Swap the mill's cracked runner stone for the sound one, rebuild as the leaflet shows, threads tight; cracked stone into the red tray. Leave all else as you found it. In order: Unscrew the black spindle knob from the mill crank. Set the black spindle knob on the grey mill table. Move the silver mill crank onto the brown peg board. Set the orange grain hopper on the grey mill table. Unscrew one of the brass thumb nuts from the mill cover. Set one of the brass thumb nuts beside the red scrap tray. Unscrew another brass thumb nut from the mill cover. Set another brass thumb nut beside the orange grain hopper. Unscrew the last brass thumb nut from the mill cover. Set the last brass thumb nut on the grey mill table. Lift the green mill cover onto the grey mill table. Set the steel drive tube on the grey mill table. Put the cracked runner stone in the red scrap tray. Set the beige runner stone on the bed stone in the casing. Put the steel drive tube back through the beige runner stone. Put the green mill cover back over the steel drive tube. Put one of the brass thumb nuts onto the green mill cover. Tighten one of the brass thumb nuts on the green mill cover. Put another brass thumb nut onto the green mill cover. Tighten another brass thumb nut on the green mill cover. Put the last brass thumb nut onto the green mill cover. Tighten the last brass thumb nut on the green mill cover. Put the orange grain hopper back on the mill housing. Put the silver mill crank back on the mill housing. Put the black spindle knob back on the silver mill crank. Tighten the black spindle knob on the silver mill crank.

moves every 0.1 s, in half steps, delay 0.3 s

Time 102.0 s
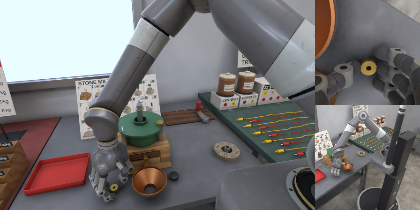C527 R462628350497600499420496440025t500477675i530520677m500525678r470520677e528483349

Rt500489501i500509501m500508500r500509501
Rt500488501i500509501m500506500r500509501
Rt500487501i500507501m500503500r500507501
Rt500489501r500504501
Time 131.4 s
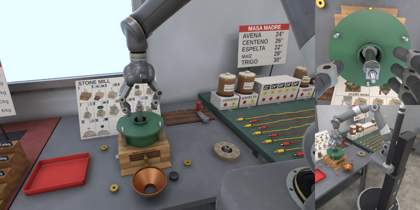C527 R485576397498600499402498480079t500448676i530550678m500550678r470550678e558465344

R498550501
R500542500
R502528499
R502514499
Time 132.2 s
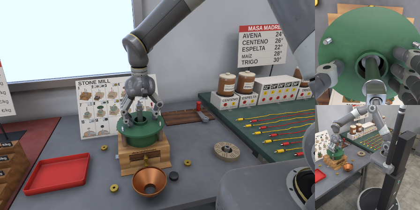C527 R485588397498600500402498480079t500448676i530550678m500550678r470550678e556469349

Rt500512500i500488500m500501500r500488500
Rt500512500i500488500r500488500
Rt500512500i500488500r500487500
Rt500512500i500490500r500494500
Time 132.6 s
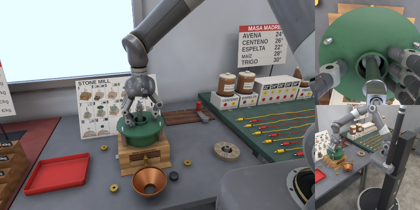C527 R485588397499600500402499480066t500455676i530539678m500545678r470539678e556469349

Rt500513500i500501500r500500499
Rt500513496i500493497m500492499r500492497
Rt500526490i500484495m500483498r500483495
Rt500536482i500475491m500476496r500475492
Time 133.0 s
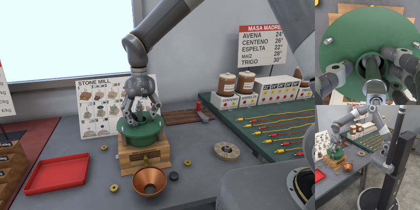C527 R485588397499600500402499480059t500466676i530529679m500547678r470529679e556469349

Rt500535483i500477492m500478496
Rt500537482i500475492m500476495r500475492
Rt500537483
Rr500476492
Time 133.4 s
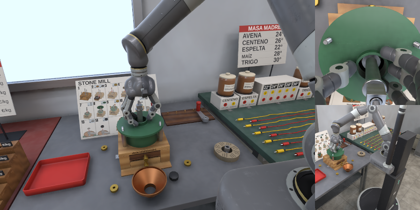C527 R485588397498600500402498480052t500470675i530528678m500544678r470527678e556469349

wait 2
R500484500
R500462500
R500428500
R502398499
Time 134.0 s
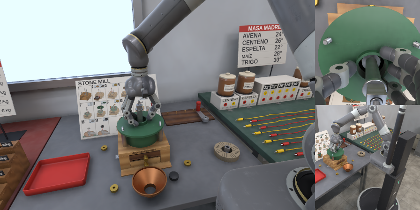C527 R485588397498600499402498480051t500470675i530528678m500544678r470527678e556468348

R500388500
R500392500
R508414504
R522440511
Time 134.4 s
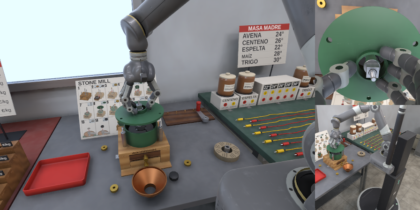C527 R485569397498600500402498480051t500470675i530528678m500544678r470527678e559463341

R546468525
R568486535
R577496538
R574500537
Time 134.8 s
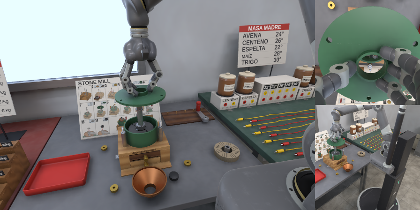C527 R490556400498600500402498480051t500470675i530528678m500544678r470527678e563460336

R565514532
R556534527
R551560525
R553580527
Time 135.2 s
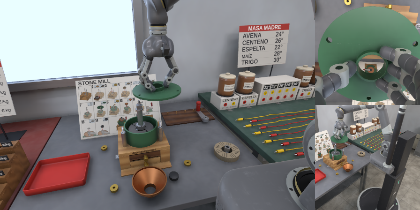C527 R506557408497600499402497480051t500470675i530528678m500544678r470527678e568459336

R553590527502500499500
R554592525
R550592524
R547592523
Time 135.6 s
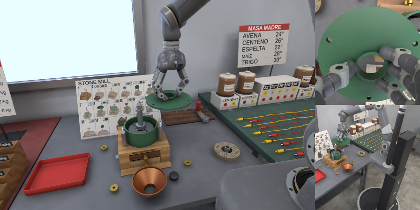C527 R518575414498600499402498480051t500470675i530528678m500544678r470527678e571462343

R543594521
R542598520e517542553
R541600518
R537598516
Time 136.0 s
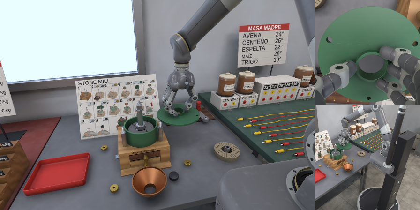C527 R527593419498600500402498480051t500470675i530528678m500544678r470527678e573467350

R526586513
R516572507
R508550504
R503532500t500528489i500481494m500482497r500482495
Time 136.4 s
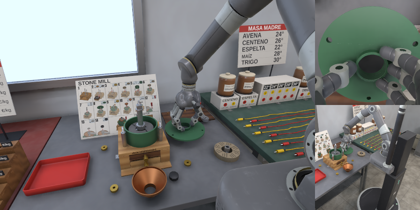C527 R536616423498600499402498480051t500470675i530528678m500544678r470527678e576477362

R497512500t500510497i500493498m500494499r500494498
R499502498t500499500i500501500m500501500r500501500
Rt500498500i500502500m500502500r500502500
Rt500498500i500504500m500504500r500503500
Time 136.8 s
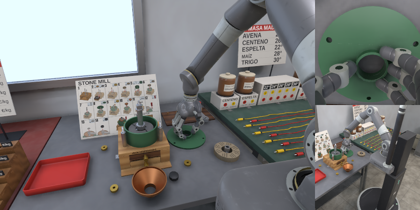C527 R537626424498600500402498480052t500469675i530528678m500544678r470527678e576484368

Rt500497500i500504500m500504500r500504500
Rt500486501i500517500m500512501r500518500
Rt500477501i500522500m500515501r500523500
Rt500474500i500521499m500510500r500518500
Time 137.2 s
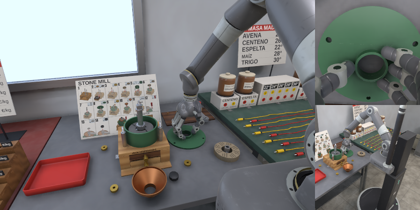C527 R537626424498600500402498480058t500466675i530532678m500548678r470530678e576484368

Rt500478499i500509499m500502499
Rt500484499i500501500m500496500r500502500
Rt500491499m500494500
Rt500503501
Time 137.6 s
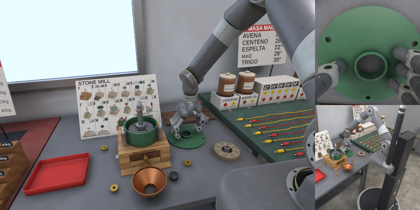C527 R537626424498600500402498480090t500447676i530552678m500560679r470550678e575484368

Rt500508501m500495500
Rt500509501i500499500m500495500
hold
Rt500506500
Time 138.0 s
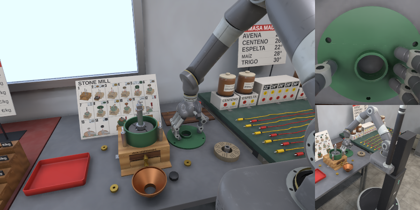C527 R537627424498600500402498480094t500438675i530552678m500555678r470551678e576484368

Rt500506500i500497500m500497500r500497500
Rt500518498i500490499m500491499r500490499
Rt500529496i500485498m500485498r500485498
Rt500524497i500490499m500489499r500490499
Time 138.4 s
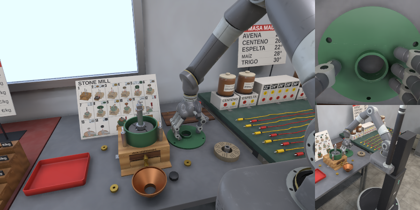C527 R537626424498600500402499480084t500444676i530551678m500551678r470551678e575484368

Rt500490502i500508501m500506501r500508501
Rt500480502m500510501
Rt500477502m500510501
Rt500482500i500504500m500504500
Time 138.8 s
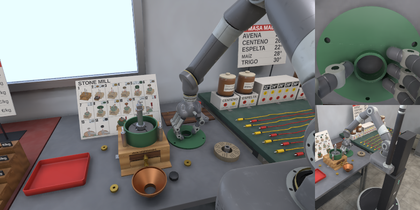C527 R537627424498600500402498480056t500464674i530540677m500544678r470540677e576484368

Rt500487500m500500499
R502498499t500492500m500498500
R502488499m500498500
R500474500t500504500
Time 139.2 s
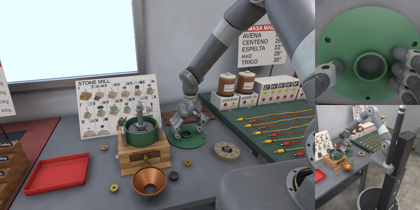C527 R537626424498600500402498480087t500442676i530550678m500552678r470550678e575484368

R498460501t500508500
R498454501t500508500
R500462500
R500476500t500503500
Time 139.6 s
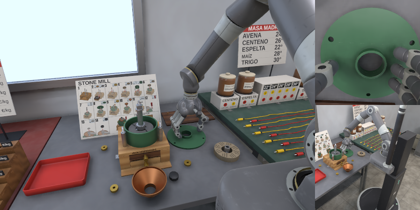C527 R537621424498600500402498480086t500441676i530550678m500550678r470550678e576481366

R500490500
hold
hold
Rt500499500i500502500m500501500r500502500
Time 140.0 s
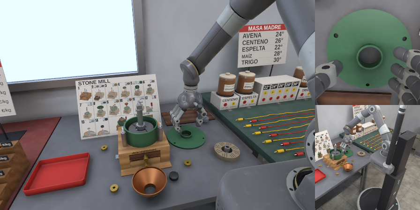C527 R537615424498600500402498480081t500446676i530550678m500550678r470550678e577478363

Rt500491503i500516501m500509502r500517501
Rt500477504i500538498m500523503r500538498
Rt500467501i500560487m500534500r500557488
Rt500469498i500552483m500531498r500549484
Ri500535483r500533484
